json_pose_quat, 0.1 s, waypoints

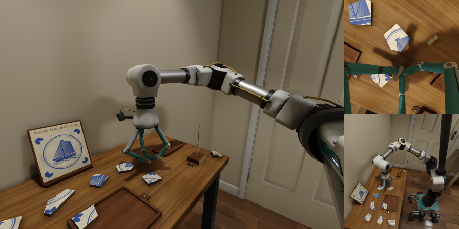R 592 36 12, -1 0 -100, -7 -100 0, 5, tips 0 -14 167, 5 4 167, -5 4 167. Camera 281 399 313, 50 -83 -24, -85 -52 3
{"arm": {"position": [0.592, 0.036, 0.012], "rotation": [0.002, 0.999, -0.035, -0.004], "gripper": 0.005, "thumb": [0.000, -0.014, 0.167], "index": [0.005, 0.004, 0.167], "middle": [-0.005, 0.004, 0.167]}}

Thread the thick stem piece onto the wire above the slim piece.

{"arm": {"position": [0.575, 0.026, 0.063], "rotation": [-0.070, 0.997, 0.041, 0.001], "gripper": 0.000, "thumb": [0.000, -0.010, 0.165], "index": [0.002, 0.001, 0.164], "middle": [0.000, 0.000, 0.164]}}
